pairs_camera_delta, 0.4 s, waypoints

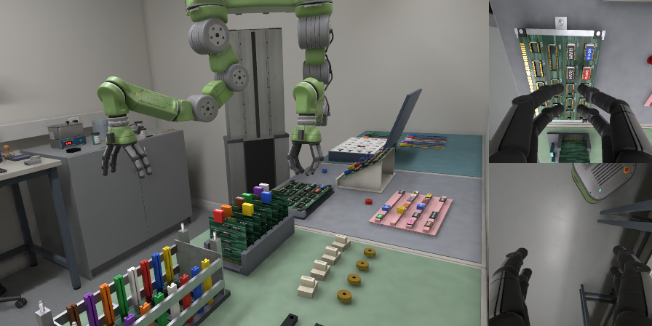R -381 28 1103, 6 96 26, 92 4 -39, 126, tips 18 -74 147, 18 74 147, -18 74 147, -18 -74 147. L 199 24 1124, -1 99 14, 83 9 -55, 20, tips 18 18 147, 18 -18 147, -18 -18 146, -18 18 147. Base. Camera 425, -6 -96 -26

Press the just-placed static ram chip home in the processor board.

R: position x=+0 y=+0 z=+0 rotation rx=+0.0 ry=+0.0 rz=+0.1 middle middle_x=+0 middle_y=+0 middle_z=+0 | L: position x=+1 y=+20 z=+5 grip=-16 thumb thumb_x=+0 thumb_y=-9 thumb_z=+0 index index_x=+0 index_y=+9 index_z=+0 middle middle_x=+0 middle_y=+7 middle_z=+0 ring ring_x=+0 ring_y=-9 ring_z=+0 | base forward=+0 left=+0 turn_left=+0.0
